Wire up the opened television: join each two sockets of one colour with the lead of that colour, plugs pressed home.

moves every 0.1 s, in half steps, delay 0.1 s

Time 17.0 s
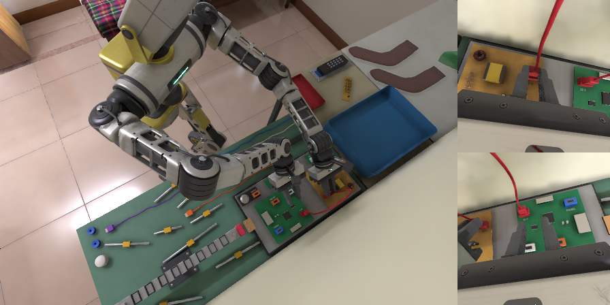C569 R561690279537569438414500449027e485619281 L598700288538568437414500449018e543657385

L504520505504498500500
L506526506506498501500
L506530506
L502532504505500503500
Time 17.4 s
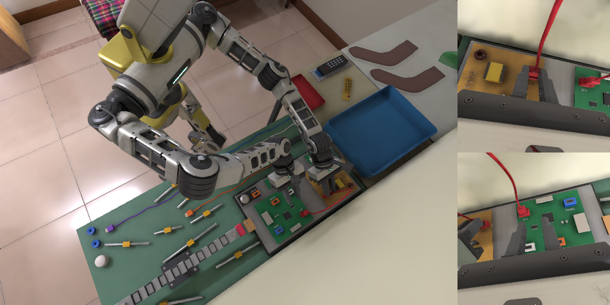C569 R561690279537568437414500449027e485619281 L598700288538568438414501448017e543657385

L497532501504500505500
L496532500503500506500
L497534501504500505500
L498538503507500504500
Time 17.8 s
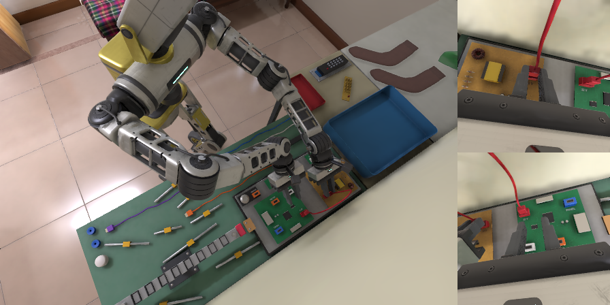C569 R561690279537568437414500449027e485620281 L598701287538568437414500449018e543657384

L501546505509500505500
L504554509510498506500
L504552509
L502546508
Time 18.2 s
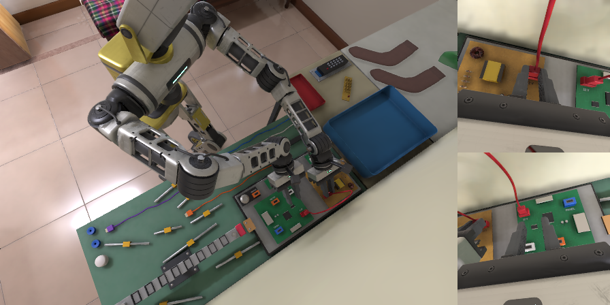C569 R560690280537568437414500449027e485619281 L598702287537569438414500449018e542657383

L500532507505498503500
L500514504502500501500
L501504503500500500500
L499498502
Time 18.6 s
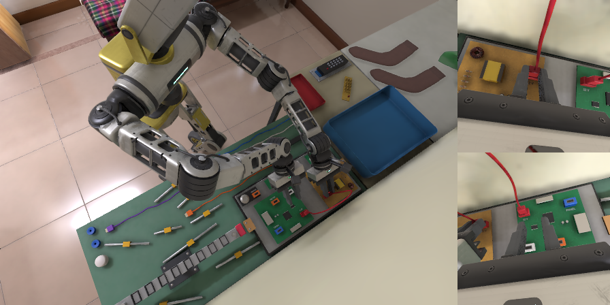C569 R561691279537569438414500449027e485620281 L598702287538568437414500449017e543658385

hold
L499496502500500500500
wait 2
L499496502500500500510
hold
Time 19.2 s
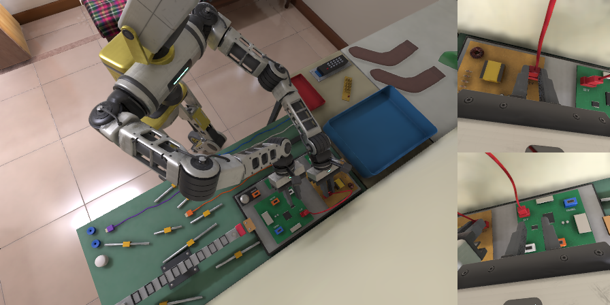C569 R561690279537569438414500449027e485619281 L598702287538568437414500449017e543658385

hold
hold
L499500502
R491498504499496502500 L492492514
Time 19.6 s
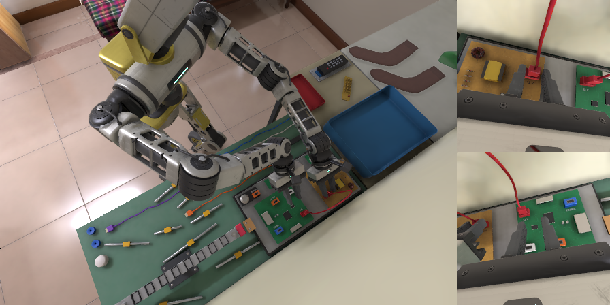C569 R561690279537569438414500449027e485619281 L598701288538568437414500449027e543658385

R479494508500492504500 L483482529
R467490513500486507500 L469474549504498500500
R458488517499482509500e476466481 L452470562507496500500
R448484521500480512500 L441470572512494500500
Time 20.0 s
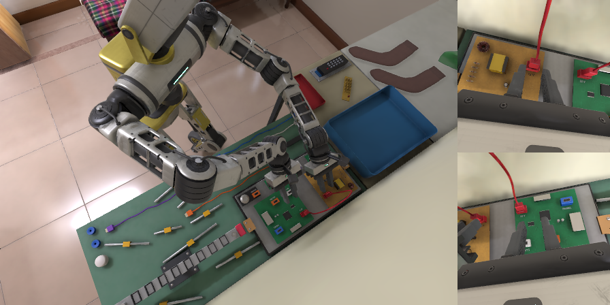C569 R557689281539570440417497444027e483617279 L595698293538569438414501448027e547659394

R441482525501476514500 L435472575513494501500
R436482525501474514500 L432474576515494502500
R435482527501474514500 L431474578516494500500
R435482527500474516500 L433472579516494500500
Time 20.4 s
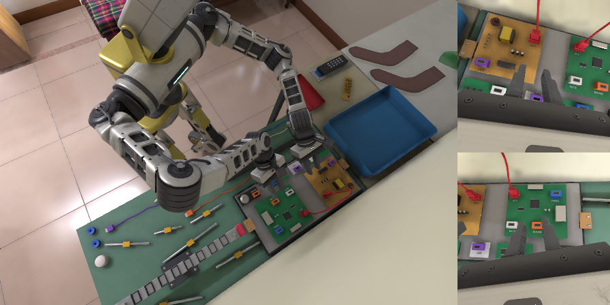C569 R545686286542573447429490430027e475609273 L581692309541574446417506445027e551659410

R435482527500472516500e459466483 L433472579516494500500
R434482526500472516500e458466485 L432472576515494502500
R433482528500474516500e458470485 L431472578515494502500
R434482529500474516500e458474485 L433472579518492501500
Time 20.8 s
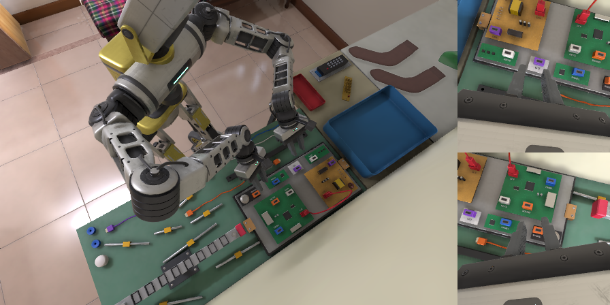C569 R531682291544578455446483418027e466602269 L567686325543579456419512442027e552656420

R435482527501474514500e455476485 L433474579518492501500
R436482525501474514500 L432472576516494500500
R439482524501476514500 L432472576515494502500
R447484522499478513500 L437474572515494502500e509462508
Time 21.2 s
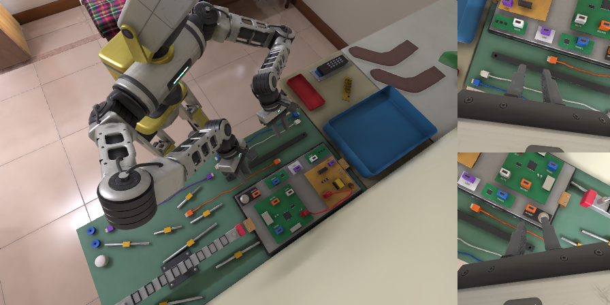C569 R517678297543583464465478409027e457597266 L552680342545583467422518440027e553653425

R457488518498482511500 L444476564513494501500e511446504
R467492513500486507500 L456482551512496500500e509446501
R476494509501490505500 L469488537509496501500e508456502
R488498505 L484494519e504474500
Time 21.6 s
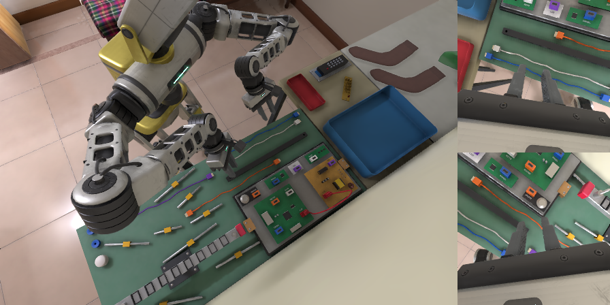C569 R507675301541586469480476405027e450594264 L540675355546585476425524439027e554644427

R496498502 L494498506
hold
R500500500
B499500499
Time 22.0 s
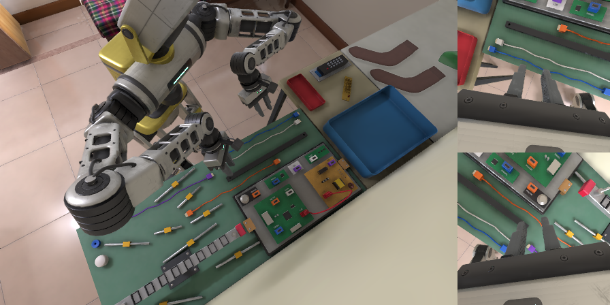C569 R505674302541586471482476405027e449594264 L538674358546586479425525438027e555641427

B499500493
B500500482
B500500469
R499502497 L499500497 B500500457
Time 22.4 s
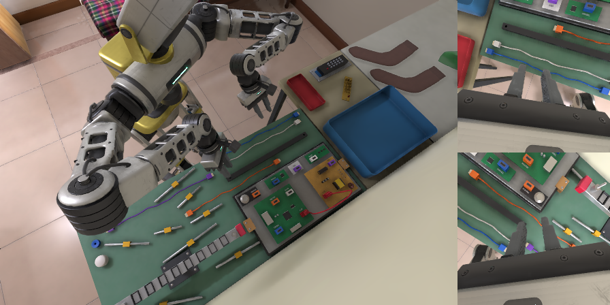C569 R503674300540586469479476405027e446594264 L537674355545586477423525441027e556641424

B500500446
R498500499 B500500437
L501500498502502501500 B500500430
B500500425
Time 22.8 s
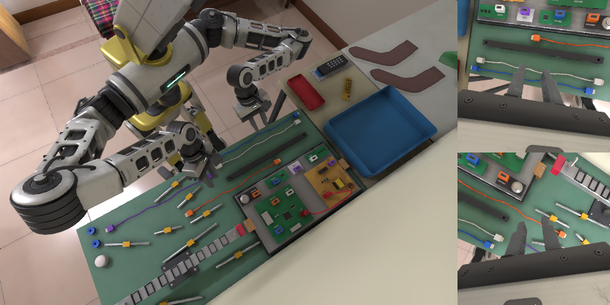C569 R486674289533586462461476411027e422594265 L531674336540586469413525458027e563641400

L500500500500500500500 B500500422
B500500422
B500500424
L500500500 B500500428
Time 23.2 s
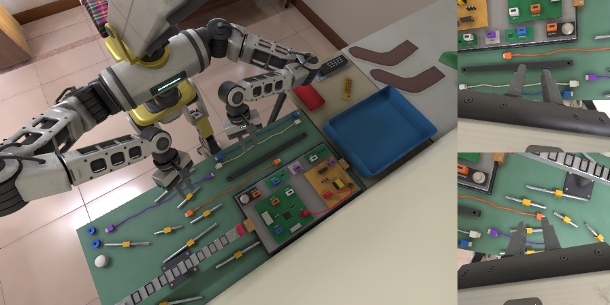C569 R468674282525586456444476421027e403594270 L521674319533587462406525476027e565641378

B500500435
B500500443
B500500453
B500500464
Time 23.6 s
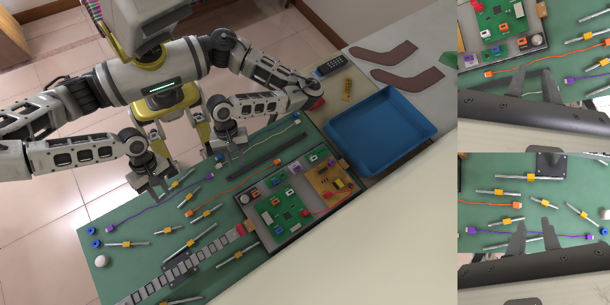C569 R450674279516586452430476432027e383594280 L509674306525587456403525494027e563641354

B500500477
R502500501 L502500501 B500500490
hold
L502500501
